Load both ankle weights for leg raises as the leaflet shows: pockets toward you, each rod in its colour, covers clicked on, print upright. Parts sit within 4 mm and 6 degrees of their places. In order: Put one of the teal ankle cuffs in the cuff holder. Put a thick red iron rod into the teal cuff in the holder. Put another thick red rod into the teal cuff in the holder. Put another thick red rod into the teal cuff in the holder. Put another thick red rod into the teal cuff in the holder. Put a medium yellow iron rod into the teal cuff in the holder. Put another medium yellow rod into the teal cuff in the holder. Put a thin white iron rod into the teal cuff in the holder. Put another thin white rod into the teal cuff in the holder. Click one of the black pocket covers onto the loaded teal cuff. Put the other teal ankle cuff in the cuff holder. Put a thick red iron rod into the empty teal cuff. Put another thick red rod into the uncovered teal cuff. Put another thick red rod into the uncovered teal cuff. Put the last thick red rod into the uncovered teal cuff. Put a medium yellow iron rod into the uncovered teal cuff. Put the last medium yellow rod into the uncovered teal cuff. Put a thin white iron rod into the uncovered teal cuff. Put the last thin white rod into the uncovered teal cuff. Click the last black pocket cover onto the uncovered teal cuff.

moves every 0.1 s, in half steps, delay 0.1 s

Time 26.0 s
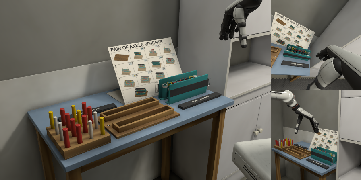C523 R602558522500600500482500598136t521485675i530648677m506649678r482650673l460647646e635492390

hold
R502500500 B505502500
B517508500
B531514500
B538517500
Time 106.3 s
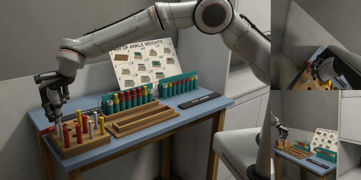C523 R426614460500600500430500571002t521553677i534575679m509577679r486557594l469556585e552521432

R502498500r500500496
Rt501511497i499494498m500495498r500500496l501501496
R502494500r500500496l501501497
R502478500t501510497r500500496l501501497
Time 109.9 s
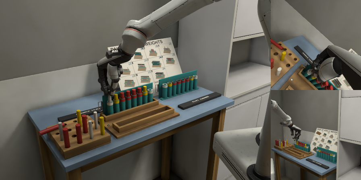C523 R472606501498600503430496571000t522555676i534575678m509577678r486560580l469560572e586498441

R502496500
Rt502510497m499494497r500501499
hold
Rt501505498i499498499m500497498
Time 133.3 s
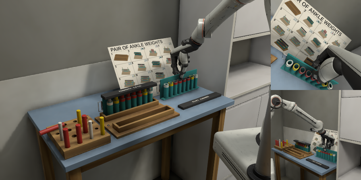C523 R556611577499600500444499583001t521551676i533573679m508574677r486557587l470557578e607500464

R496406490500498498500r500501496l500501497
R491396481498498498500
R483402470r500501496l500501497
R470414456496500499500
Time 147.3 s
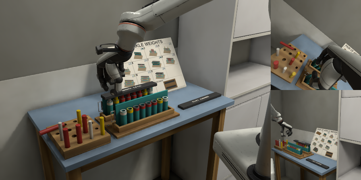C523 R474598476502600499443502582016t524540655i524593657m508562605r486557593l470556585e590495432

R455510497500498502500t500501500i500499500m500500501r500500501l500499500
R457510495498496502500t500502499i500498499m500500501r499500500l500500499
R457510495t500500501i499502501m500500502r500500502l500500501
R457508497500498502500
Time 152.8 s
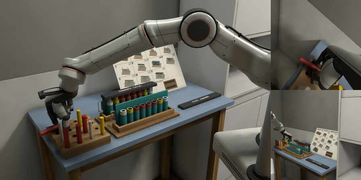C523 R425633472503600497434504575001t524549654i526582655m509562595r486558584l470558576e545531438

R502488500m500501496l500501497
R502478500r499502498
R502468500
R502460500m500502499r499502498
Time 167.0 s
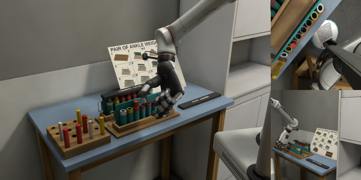C523 R511606455445545429559581506016t525541654i525593656m509562605r486557594l470555584e599494441

R502502512523474502500
R500500512523474504500
R500498514523474504500
R499498516523474504500
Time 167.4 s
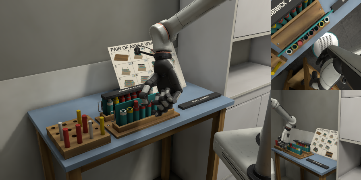C523 R512607458457554428554579528016t525541654i525593656m509562605r486557594l470555584e599493440

R497498517523474504500
R494494515521472507500
R492494515521474507500
R493492517523474504500
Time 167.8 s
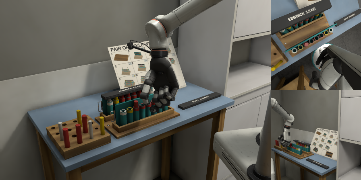C523 R511607461470565430542575551016t525541654i525593656m509562605r486557594l470555584e600493438

R491492518523474504500
R487490518523474504500
R485490519521474505500
R485488517521472505500
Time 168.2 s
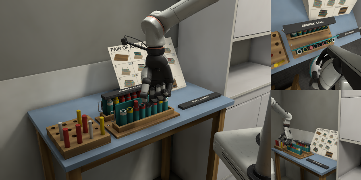C523 R509606466482576437527565571016t525541654i525593656m509562605r486557594l470555584e600493436

R485486517523472506500
R482484515523474506500
R480482515521474505500
R476480516521474505500
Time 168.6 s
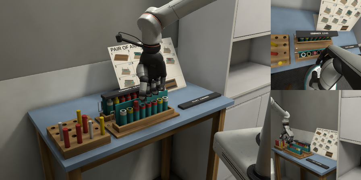C523 R506604470491585448508553585016t525541654i525593656m509562605r486557594l470555584e601492435

R476480516521474507500
R476478512523474506500
R476478512523474504500
R473476511523472504500
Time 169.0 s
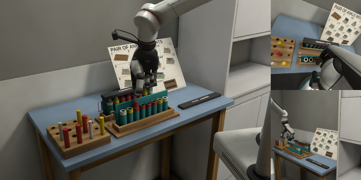C523 R500600475498593463485536592016t525541654i525593656m509562605r486557594l470555584e601492433

R471474509521472505500
R471472507523474506500
R470472505523474506500
R472470503521474505500
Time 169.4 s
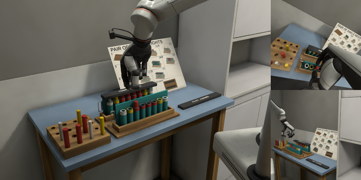C523 R493595478501598480465519592016t525541654i525593656m509562605r486557594l470555584e602492431

R472470503521476505500
R476472502519478505500
R480476499515482504500
R484482501511486504500
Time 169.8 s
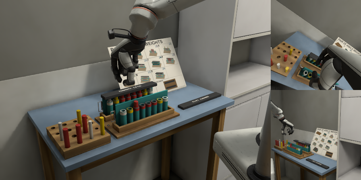C523 R487589479501600495448505585016t525541654i525593656m509562605r486557594l470555584e603492430

R490488500509492503500
R496492499504496501500
hold
hold
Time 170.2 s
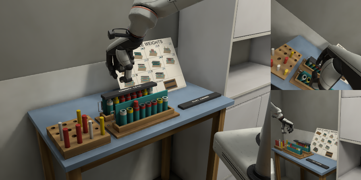C523 R485586479500600500443500582016t525541654i525593656m509562605r486557594l470555584e603491430

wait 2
Ri500500501
Rt500496505i499504506m499500506
Rt499482518i499522519m498507532
Rt500464522i502541521m497539562
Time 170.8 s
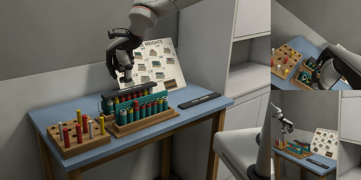C523 R485586479500600500443500582025t525535662i524601666m508562616r486557594l470555584e603491430

Rt500454515i505545512m499572562
Rt498463503i507526502m502571537
Rt497480498i508512498m502547510
Rt497492498i505505499m502522500
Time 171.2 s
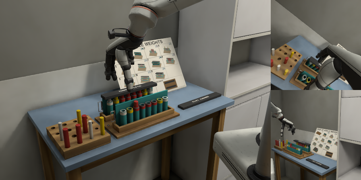C523 R485586479500600500443500582129t523489677i530644678m508634678r486557594l470555584e603491430

hold
Rt500503501i500494501m500497500
R497500494t500508501i500487501m500488500
R490502489t500512501i500487500m500488500
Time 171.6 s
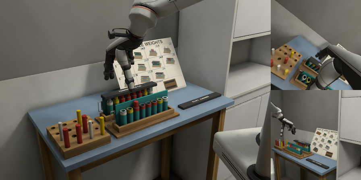C523 R484586479500600500443500582132t521488676i533640679m509642678r486557594l470555584e603492430

R488504488t500512501i500490500m500489500
R488504488500498500500t500511500i500489500m500488500
R488502486t500511500i500488500m500488500
R487502484t500510500i500490500m500488500
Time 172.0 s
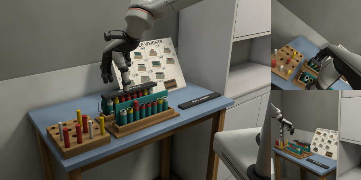C523 R481588476500600500443500582100t521504677i533625678m509626678r486557594l470555584e600492430

R487506484t500510500i500489500m500488500
R485508484500498500500t500510500i500488500m500488500
R483508483t500510500i500489500m500488500
R483506483t500510500i500488500m500488500
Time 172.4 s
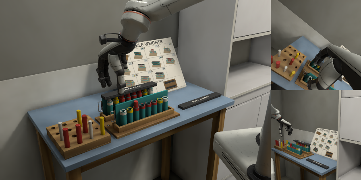C523 R477589472500600500442500581073t521516677i533611678m509611678r486557594l470555584e597493430

R485506482500498502500t500510500i500488500m500488500
R485506484t500510500i500487500m500488500
R485508482t500510500i500487500m500488500
R483508483500498500500t500511500i500494500m500494500
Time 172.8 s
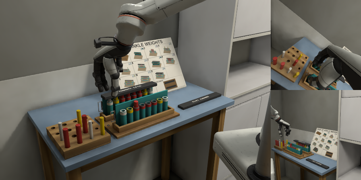C523 R474591469500600500441500581049t521527677i533597678m509597678r486557594l470555584e595493430

R483508483t500511500i500494500m500494500
R483506483t500512500m500496500
R483510481t500503499i500496499m500496499
R480510477498498500500t501511497i500493498m500493498r499500497l500500497
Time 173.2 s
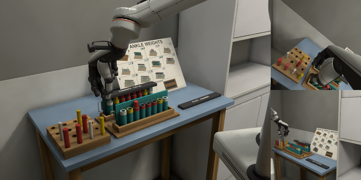C523 R469594464500600500441500580027t521541677i533589678m509589678r486557594l470555584e590495429

R478510477t500503500i501500500m501500500r499500500l500500501
R476512476500498502500t500508498i500497499m500497499r500500499l500500499
R476512476500498502500t501515496i499494498m500494497r500501497l500501497
R478510475500498500500t500499500i500501500m500501500r500500501l500500501
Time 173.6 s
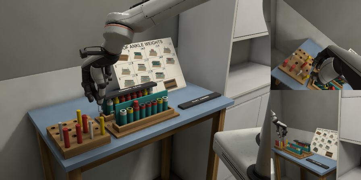C523 R464596460500600500440500580017t522548675i534586677m509586677r486557593l470556584e586496429

R478512475500498500500t499494503i500505502m500505502
R476514476t499490503l501500502
R478514477500498502500l501500501
R478512475t500499500
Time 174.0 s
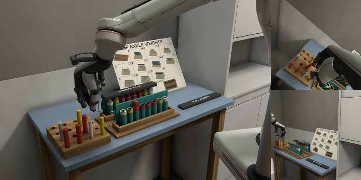C523 R458600454500600501438500579023t521545676i533589678m509589678r486557594l470556584e580499427

R478512477500498500500
R481516481498498500500
R483518483
R485520482500498502500
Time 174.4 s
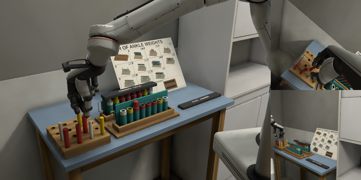C523 R453603449500600500437500578023t521544677i533589678m509589678r486557594l470555585e575502426

R485520484
R488522486500498500500
R490518489
R495516495
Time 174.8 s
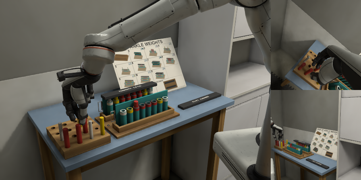C523 R450608446501600500436500577023t521544677i533589678m509589678r486557594l470555585e572504425

R500514498
R502514500
R502514500
R502514500
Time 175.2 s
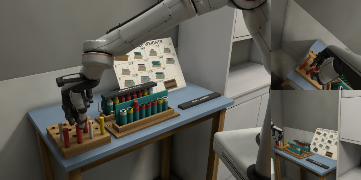C523 R450612445500600500436500577023t521544677i533589678m509589678r486557594l470555585e569505425

R502508502
R502502502
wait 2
R502500500t500505500i500494500m500495500
R504504499
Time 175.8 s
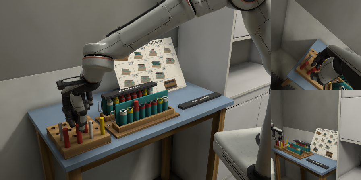C523 R450613446500600500436500577023t521544677i533589678m509589678r486557594l470555585e569506425

R504506499t500505500i500493500m500495500
R502504502t500504500i500493500m500495500
Rt500504500i500493499m500495500
Rt500499500i500499499m500498500
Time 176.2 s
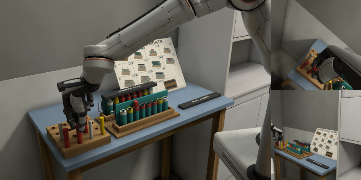C523 R450614446500600500436500577011t521549677i534580679m509582678r486557594l470555585e569506425

Rt501506498i499497498m500498498r500500499l500500499
Rt501512496i499495498m500496497r500500496l500500496
Rt501514495i499493498l501500496
R502498500t501513496m500495498r500500496l501501496
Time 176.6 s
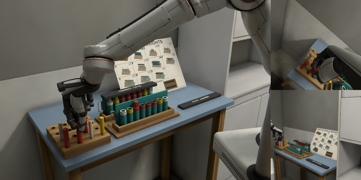C523 R450614446500600500436500577009t521550676i534580678m509581677r486557593l470556583e569506425

Rr500500496l501501496
R502494500t501511497r500500496
R502476500r500501496l501501497
R502452500r500501496l500501497
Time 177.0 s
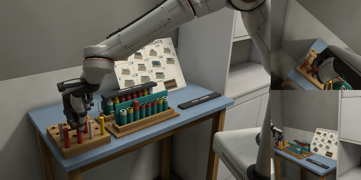C523 R450614446500600500436500577008t521551676i534579678m509581678r486557587l470557578e569506425

R505426503t502513496i498493497m499494497r500501496l500501497
R509406507r500501496l500501497
R521400517t502514496l500501497
R535406527500500500500i498493498r499502498l500501498
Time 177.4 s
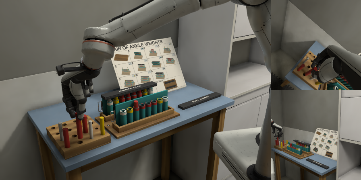C523 R451600446500600500436500577007t521551676i534579678m509581677r486558582l470558574e574502425

R554426542
R568446554500500500500
R579468560r500502499
R582486563
